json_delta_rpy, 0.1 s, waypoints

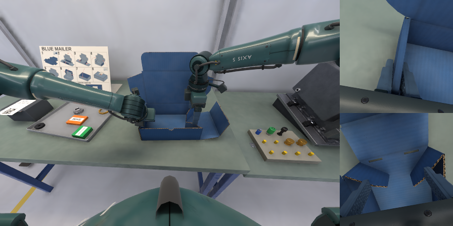R 479 -101 83, 0 0 -100, -100 -1 0, 94. L 497 118 35, 60 5 -80, 1 -100 -5, 13. Base. Head 0 41. Camera 110 0 407, 75 0 -66, 0 -100 0

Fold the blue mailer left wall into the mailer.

{"right": {"position": {"x": 0.3, "y": -0.9, "z": -13.3}, "rotation": {"roll": -0.3, "pitch": 1.0, "yaw": 0.2}, "grip": 0.86}, "left": {"position": {"x": 3.9, "y": 7.5, "z": -24.6}, "rotation": {"roll": 0.8, "pitch": 0.2, "yaw": -0.4}, "grip": 0.10}, "base": {"forward": 0.2, "left": -0.4, "turn_left": 0.0}, "head": {"pan": -0.9, "tilt": -0.4}}
